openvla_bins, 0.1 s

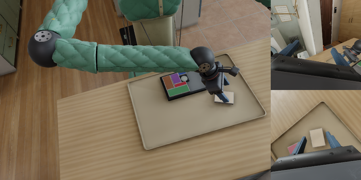R 349 4 855, 64 51 58, -23 84 -49, 67. L 536 -282 626, -18 88 -43, -84 9 54, 110. Camera 831, -17 -52 -84

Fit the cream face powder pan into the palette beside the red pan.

129 132 133 128 128 128 156 128 128 128 128 128 128 255
